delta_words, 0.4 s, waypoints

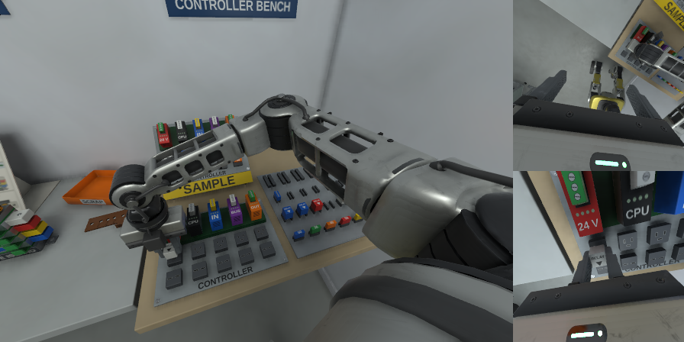R -208 423 227, 0 100 0, 95 0 30, 25. L -331 1 76, 0 100 0, 81 0 58, 110. Base. Head -36 38. Camera 472, 0 62 78, 100 0 0

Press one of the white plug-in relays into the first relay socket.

R down 9 close 25 B500500500
